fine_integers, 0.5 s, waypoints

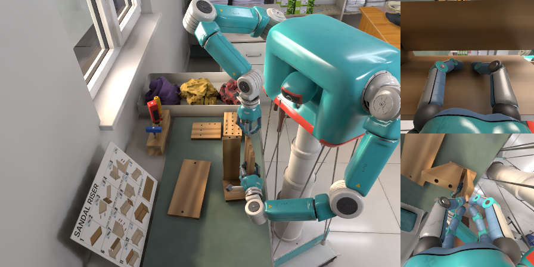R 278 -38 316, -1 0 -100, -72 70 0, 12, tips 0 -13 123, 13 0 123, 0 13 123, -13 0 124. L 288 -8 153, -42 -91 -1, 63 -30 72, 19, tips 0 19 122, 19 0 122, 0 -14 122, -13 0 122. Base. Camera 755 663 1090, -27 -68 -68, -90 43 -7
27811,-3771,31598,12233,-28875,-11,1193,0,-1265,12296,1261,0,12315,0,1268,12309,-1317,0,12355,28776,-765,15264,16356,2784,-9370,1884,0,1856,12173,1948,0,12237,0,-1368,12217,-1344,0,12186,0,0,0

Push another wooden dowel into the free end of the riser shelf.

27804,-3811,31659,12232,-28874,-14,27,0,-400,12309,339,0,12344,0,466,12338,-240,0,12291,28743,-775,15330,16353,2770,-9359,369,200,-545,10670,-2252,-400,7836,700,2532,8616,2056,-500,8986,4,-1,-1
